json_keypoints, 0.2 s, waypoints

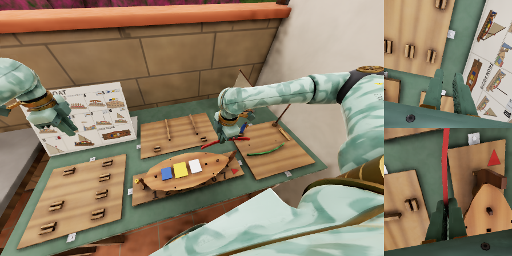R 382 -283 115, 0 -1 -100, -100 10 0, 5. L 601 253 200, 0 0 -100, 99 -16 0, 16. Base. Head -24 49. Camera 135 -32 567, 60 -27 -75, -41 -91 0
{"right": {"points": [381.7, -282.7, 235.3, 394.4, -284.6, 115.3, 369.6, -282.2, 115.2]}, "left": {"points": [601.5, 252.5, 320.1, 619.1, 250.0, 200.1, 583.7, 255.9, 200.1]}, "base": [0.0, 0.0, 0.000], "head": [-0.421, 0.850]}

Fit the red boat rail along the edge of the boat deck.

{"right": {"points": [388.9, -228.7, 234.8, 399.6, -229.6, 114.8, 379.4, -227.6, 114.7]}, "left": {"points": [601.3, 252.6, 320.2, 619.0, 250.0, 200.1, 583.5, 255.9, 200.2]}, "base": [0.0, 0.1, 0.000]}
